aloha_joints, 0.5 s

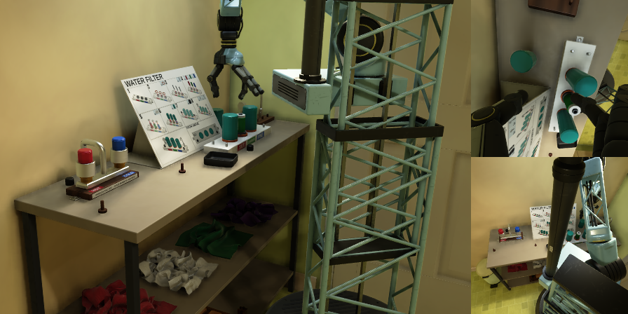R joints -60 42 -42 114 42 42 118, 578 271 1022, -3 -2 -100, -58 -81 3, 81, tips 0 -53 176, 30 123 158, 0 51 178, -30 125 157. Torso joints 638. Camera -1373 762 1400, 92 -25 -30, -25 -97 3
[-1.055, 0.731, -0.732, 1.997, 0.728, 0.734, 2.054, 0.53, 0.000, -0.053, 0.176, 0.030, 0.123, 0.158, 0.000, 0.051, 0.178, -0.030, 0.125, 0.157, 0.638]

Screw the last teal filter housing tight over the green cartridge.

[-0.854, 0.800, -0.535, 1.822, 0.578, 0.699, 1.482, 0.54, 0.000, -0.054, 0.176, 0.030, 0.125, 0.156, 0.000, 0.051, 0.178, -0.030, 0.124, 0.157, 0.638]
